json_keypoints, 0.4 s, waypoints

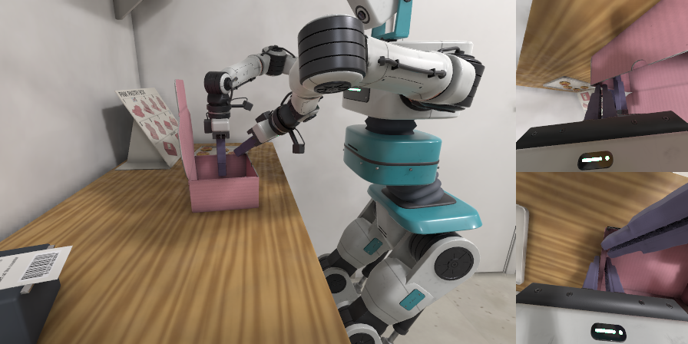R 519 -45 27, 1 -8 -100, -14 99 -8, 14. L 461 -38 89, 62 -56 -55, 61 78 -11, 4. Base. Camera 423 812 290, -2 -95 -30, -100 2 -1
{"right": {"points": [517.4, -35.3, 146.5, 521.4, -61.6, 28.3, 516.8, -28.4, 25.5]}, "left": {"points": [386.7, 29.9, 155.0, 468.4, -28.3, 88.1, 453.7, -47.1, 90.8]}, "base": [0.0, 0.0, 0.000]}

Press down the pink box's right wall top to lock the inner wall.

{"right": {"points": [518.2, -34.3, 138.7, 522.7, -69.8, 21.9, 516.4, -24.0, 17.0]}, "left": {"points": [387.4, 28.2, 142.8, 467.7, -27.2, 71.7, 451.3, -48.4, 74.8]}}
